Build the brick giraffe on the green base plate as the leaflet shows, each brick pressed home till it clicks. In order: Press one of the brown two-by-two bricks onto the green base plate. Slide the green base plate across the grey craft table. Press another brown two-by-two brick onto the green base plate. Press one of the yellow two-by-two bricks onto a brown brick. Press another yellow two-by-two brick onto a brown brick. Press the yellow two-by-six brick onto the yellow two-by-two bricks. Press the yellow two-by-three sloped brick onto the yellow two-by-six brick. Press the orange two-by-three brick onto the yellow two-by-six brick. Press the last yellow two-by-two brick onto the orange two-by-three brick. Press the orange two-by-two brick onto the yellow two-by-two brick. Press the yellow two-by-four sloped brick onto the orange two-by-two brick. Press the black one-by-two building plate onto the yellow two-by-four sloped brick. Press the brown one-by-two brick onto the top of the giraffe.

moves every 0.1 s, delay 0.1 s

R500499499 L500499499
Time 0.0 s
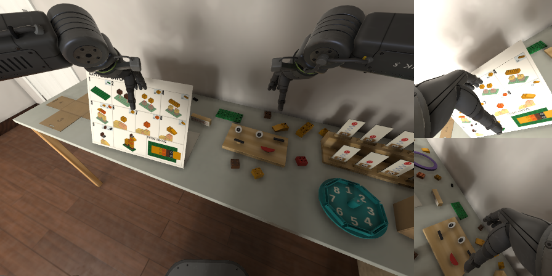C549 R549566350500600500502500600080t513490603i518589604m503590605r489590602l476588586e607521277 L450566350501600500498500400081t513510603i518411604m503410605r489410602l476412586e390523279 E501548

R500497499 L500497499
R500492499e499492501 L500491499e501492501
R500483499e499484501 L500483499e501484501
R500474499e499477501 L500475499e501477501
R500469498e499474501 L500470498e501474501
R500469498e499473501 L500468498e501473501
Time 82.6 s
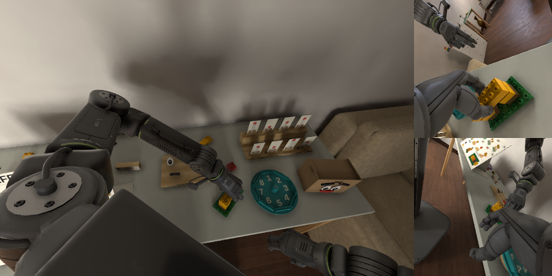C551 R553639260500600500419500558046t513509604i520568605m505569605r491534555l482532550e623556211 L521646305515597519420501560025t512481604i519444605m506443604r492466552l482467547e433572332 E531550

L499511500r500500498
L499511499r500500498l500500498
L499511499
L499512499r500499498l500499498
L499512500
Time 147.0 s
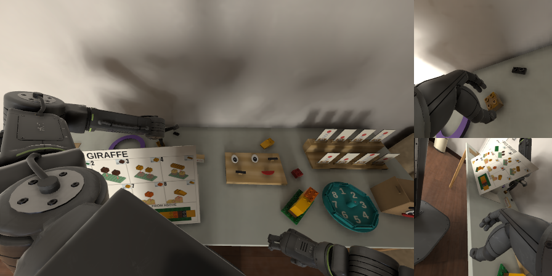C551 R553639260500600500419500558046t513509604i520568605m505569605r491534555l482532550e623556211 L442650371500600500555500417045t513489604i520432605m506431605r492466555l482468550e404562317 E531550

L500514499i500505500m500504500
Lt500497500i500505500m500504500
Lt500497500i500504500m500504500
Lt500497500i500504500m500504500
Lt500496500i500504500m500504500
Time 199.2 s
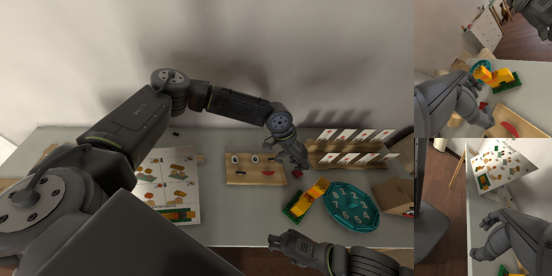C551 R552639260499600500419500558046t513509604i520568605m505569605r491534555l482532550e623555210 L565621320501600500410501543023t514485591i513437592m505464563r492466555l482467550e473558336 E531550

L442515536499476500500t500497499
L442516536500476500500t500499500m500500501r500500501l500500501
L442514536500476501500t500498500i501505499m500500499r500500499l500500499
L442514535500476501500t500501500i500500501m499500500r499500500l499500500
L442514535500475501500t500498500i500502500
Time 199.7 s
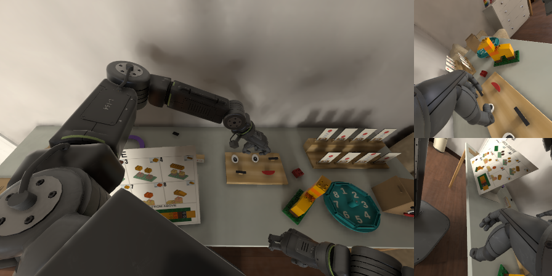C551 R552638260499600500419500558046t513509604i520568605m505569605r491534555l482532550e623555210 L541626336501600500400501509017t514481590i514440591m505464562r492466556l482467550e448556338 E531550

L443515536500475501500t500501500i499498500l500500501e454502488
L443515536500475500500i500499500e457502486
L443514536500476500500t500501500
L442515535500476501500
L443514536500476501500
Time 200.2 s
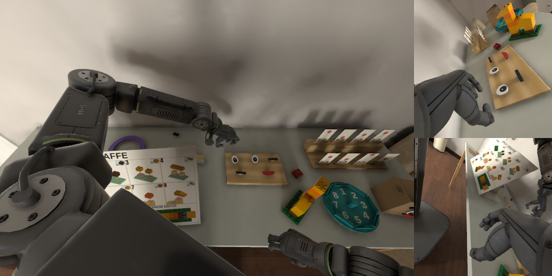C551 R553639260499600500419500558046t513509604i520568605m505569605r491534555l482532550e623556211 L517634352501600499404501473017t514482590i514440591m505464562r491466556l482467550e428559333 E531550

L443515536501476501500
L443515536501475500500
L442515536501475500500
L442514536500475500500
L443514536500476501500
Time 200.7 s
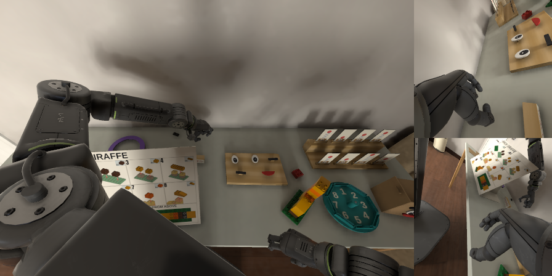C551 R553639260499600500419500558046t513509604i520568605m505569605r491534555l482532550e623556211 L493641368501600500420500440017t514482590i514440591m505464562r491466556l482467550e415561325 E531550

L443514536500476501500e490500493
L443514536501476501500
L444514536501476501500
L451516531501479501500
L465519522501485500500
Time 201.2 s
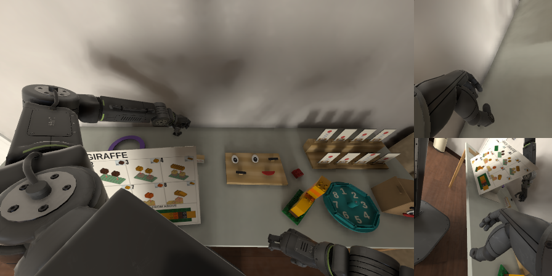C551 R553639260499600500419500558046t513509604i520568605m505569605r491534555l482532550e623555210 L469647383500600500446500416017t514482590i514440591m505464562r491466556l482467550e410561322 E531550

L480517512501491500500
L492511505
hold
hold
L500499499
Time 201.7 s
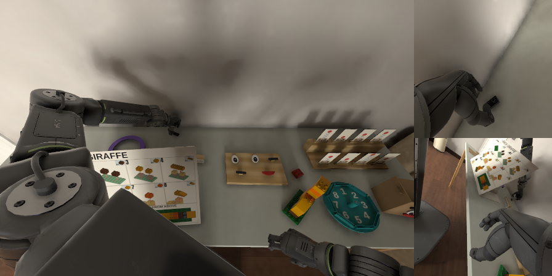C551 R553639260500600500419500558046t513509604i520568605m505569605r491534555l482532550e623555210 L459653390500600500458500409017t514482590i514440591m505464562r491466556l482467550e411564322 E531550

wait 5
L501499498
L502499498
hold
hold
hold
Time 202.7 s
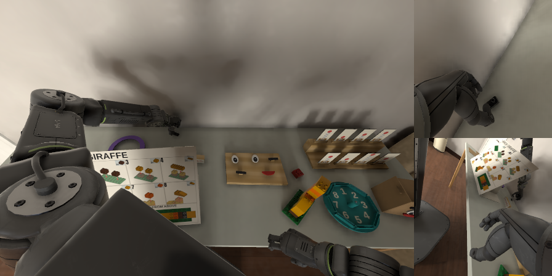C551 R553639260500600500419500558046t513509604i520568605m505569605r491534555l482532550e623555210 L460653389500600500458500409017t514482590i514440591m505464562r491466556l482467550e411564322 E531550

hold
L498508499499500501500
L496516500498501501500
L496522500
L498521499
L499516499
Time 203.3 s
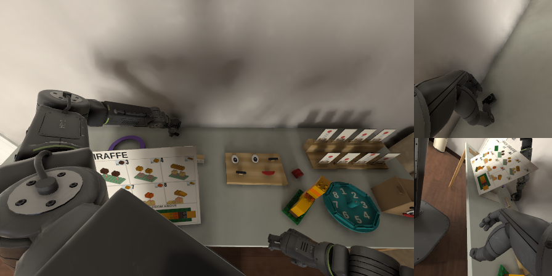C551 R553639260500600500419500558046t513509604i520568605m505569605r491534555l482532550e623555211 L459657390499600499457498410017t514482590i514440591m505464562r491466556l482467550e413566323 E531550

L500510498
hold
hold
Li499499501
Li499499502
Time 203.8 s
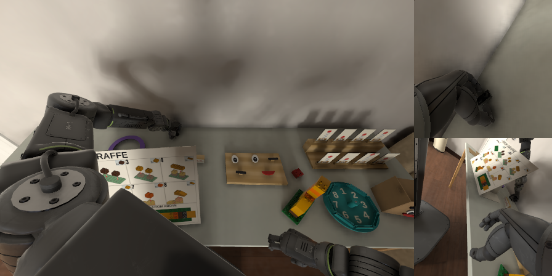C551 R553639260499600500419500558046t513509604i520568605m505569605r491534555l482532550e623556211 L459661390500600499457499410017t513482590i514441590m505464562r491466556l482467550e415568324 E531550

hold
Li499498502
Lt501495501i500503502
Lt501495500i500504501
hold
Li500504501
Lt500498500i500504501
hold
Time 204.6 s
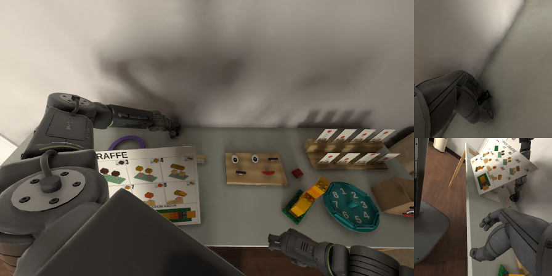C551 R553639260499600500419500558046t513509604i520568605m505569605r491534555l482532550e623556211 L459661390500600499457499410010t514477590i515444590m505464562r491466556l482467550e415568324 E531550

Lt500498500i500504501
Lt500497500i500504501
hold
Lt500497500i500504501
Lt500501500i500500501
Lt501497498i501504499m501500499r500500498l500500498
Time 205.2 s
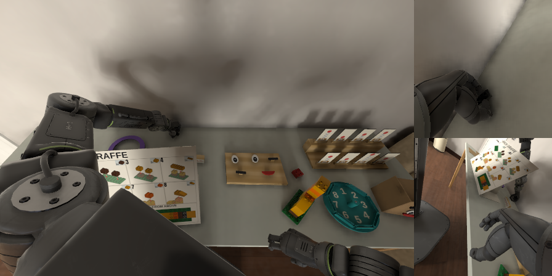C551 R553639260499600500419500558046t513509604i520568605m505569605r491534555l482532550e623556211 L459661390500600499457499410005t514474590i515448591m505464562r491466556l482467550e415568324 E531550

Lt501493497i501507497m501500497l501500498
Lt501491496i501508496r500500497
Li502509497m500500497l501499498
Lm500500497r500500498
Lr500500498l500500498
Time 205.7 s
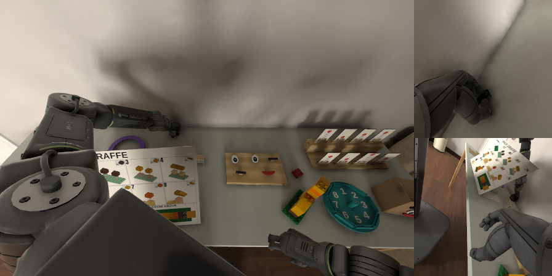C551 R553639260499600500419500558046t513509604i520568605m505569605r491534555l482532550e623556211 L459661390500600499457499410004t515473590i516449590m506464559r491466553l482467548e415568324 E531550

Lt501491496m500500497r500500498l500500498
Lr500500498
hold
Lm500500498r500500498l501502500
Li500507497
hold
Ll501500500
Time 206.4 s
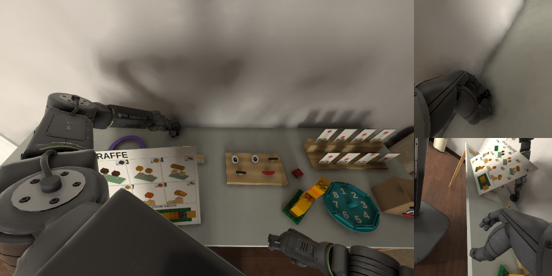C551 R553639260499600500419500558046t513509604i520568605m505569605r491534555l482532550e623556211 L459661390500600499457499410004t515473590i517449590m506464554r491466550l482468546e415568324 E531550

hold
hold
Li500506498
hold
hold
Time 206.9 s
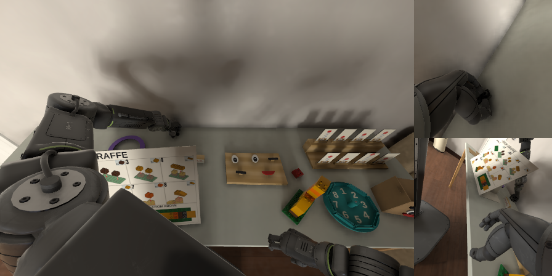C551 R553639260499600500419500558046t513509604i520568605m505569605r491534555l482532550e623555211 L459661390500600499457499410004t515473590i516449590m506464554r492466549l483468545e415568324 E531550

Li501506498
Lt500491496
Li501504498
hold
hold
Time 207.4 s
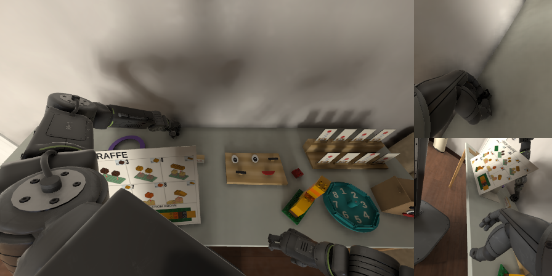C551 R553639260499600500419500558046t513509604i520568605m505569605r491534555l482532550e623555211 L459661390500600499457499410004t515473590i516449590m506464554r492466549l483468545e415568324 E531550

L499499499
L499495499
L499489500t501492497
L500483499t501493497i501506498
L500477499
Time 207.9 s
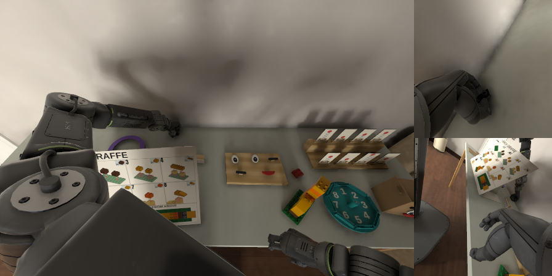C551 R553639260499600500419500558046t513509604i520568605m505569605r491534555l482532550e623555210 L459660389499600499457498410004t514472590i515447591m506464554r492466549l483468545e414567323 E531550

L501476498
L500482499i501505498
hold
hold
hold
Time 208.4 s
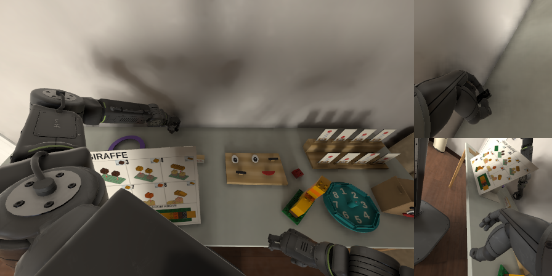C551 R553639260500600500419500558046t513509604i520568605m505569605r491534555l482532550e623555211 L459652390499600499457498410003t514471590i516447591m506464554r492466549l483468545e411564322 E531550

hold
L500485498e496491498
L502470498e491485495
L511454494500501500500e488480494
L522449489e488484492
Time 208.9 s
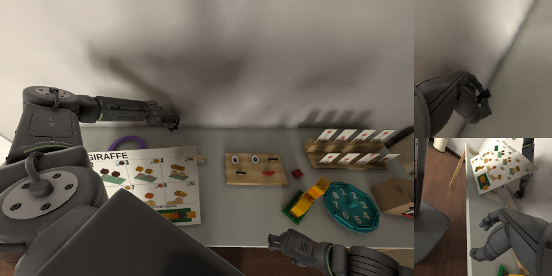C551 R553639260500600500419500558046t513509604i520568605m505569605r491534555l482532550e623556210 L459647389499600499457498410003t514471589i516447591m506464554r492466549l483468545e410562321 E531550

L538455482500503500500e496490498
L550467477500503499500e505494505
L559480474500504499500
L563488473500504499500
L564491472501504499500
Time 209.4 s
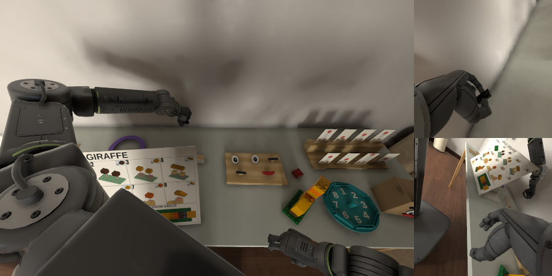C551 R553639260500600500419500558046t513509604i520568605m505569605r491534555l482532550e623556211 L477632382500600499454499411003t514471589i516447591m506464554r492466549l483468545e409557322 E531550

L564492471501504499500
L564492470501505499500
L563492470500505499500
L563491470500505499500e542503520
L562492469500504499500
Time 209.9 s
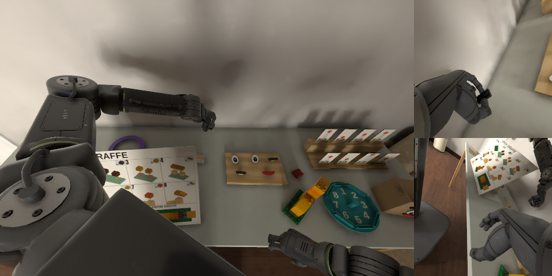C551 R553639260500600500419500558046t513509604i520568605m505569605r491534555l482532550e623556211 L504629370501600500448500415003t514471589i516447591m506464554r492466549l483468545e421559329 E531550

L562492467501504499500
L561492465501504498500
L559491463501505498500e551504512
L558491462500505499500
L557492461500505499500
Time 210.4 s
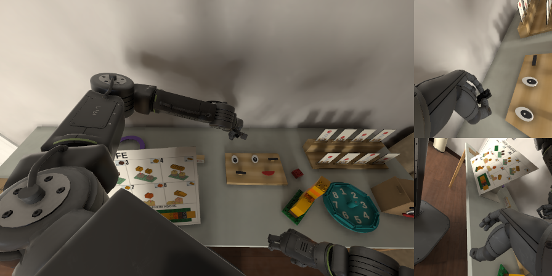C551 R552639260500600500419500558046t513509604i520568605m505569605r491534555l482532550e623556211 L530626356502600500443502418003t514471589i516447591m506464554r492466549l483468545e440562336 E531550

L557492460500504499500
L555492458501504499500e555504500
L554492457501504499500e558503496
L553491455501504499500e557502493
L552492454501504499500e557502489
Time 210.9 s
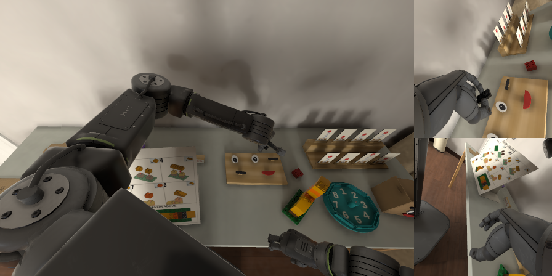C551 R552639260499600500419500558046t513509604i520568605m505569605r491534555l482532550e623556210 L554622339503600501438502422003t514471589i516447591m506464554r492466549l483468545e463563337 E531550

L552492453501504499500e559492486
L551492454501505499500e559490482
L551492454500505499500e557493478
L551492454500504499500e554498474
L550494454500504498500e552502470
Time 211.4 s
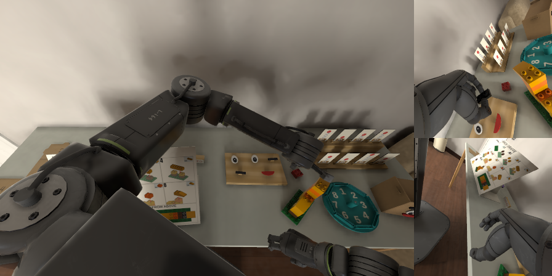C551 R552639260499600500419500558046t513509604i520568605m505569605r491534555l482532550e623556211 L577620319503600501433503426003t514471589i516447591m506464554r492466549l483468545e488561331 E531550

L547497457501504498500e548509467
L535507468e533519472
L520516480e519523480
L508516492500501499500e508519489
L501509498
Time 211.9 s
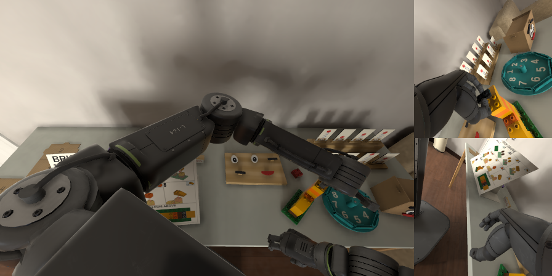C551 R552639260499600500419500558046t513509604i520568605m505569605r491534555l482532550e622556211 L593622305504600502430504429003t514471589i516447591m506464554r492466549l483468545e505565319 E531550

hold
hold
hold
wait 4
L497499500
hold
